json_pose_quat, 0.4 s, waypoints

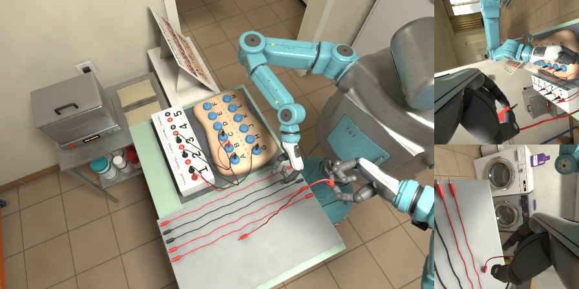R 432 -66 1029, 60 2 -80, -3 100 0, 17, tips 15 24 124, 15 70 126, 6 43 74. L 453 61 1300, 73 -42 -54, 50 86 0, 2, tips 18 -34 107, 18 -56 108, 7 -45 63. Base. Camera 757 87 1896, -22 -39 -89, -83 56 -3
{"right": {"position": [0.432, -0.066, 1.029], "rotation": [0.313, -0.013, 0.950, 0.004], "gripper": 0.017, "thumb": [0.015, 0.024, 0.124], "index": [0.015, 0.070, 0.126], "middle": [0.006, 0.043, 0.074]}, "left": {"position": [0.453, 0.061, 1.300], "rotation": [0.461, 0.229, 0.848, -0.124], "gripper": 0.002, "thumb": [0.018, -0.034, 0.107], "index": [0.018, -0.056, 0.108], "middle": [0.007, -0.045, 0.063]}, "base": [0.000, 0.000, 0.000]}

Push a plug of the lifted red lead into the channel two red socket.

{"right": {"position": [0.437, -0.009, 1.015], "rotation": [0.315, -0.001, 0.949, 0.001], "index": [0.015, 0.070, 0.125]}, "left": {"position": [0.464, 0.058, 1.339], "rotation": [0.467, 0.226, 0.846, -0.124], "gripper": 0.001, "thumb": [0.018, -0.044, 0.102], "index": [0.020, -0.047, 0.103], "middle": [0.007, -0.045, 0.064]}}
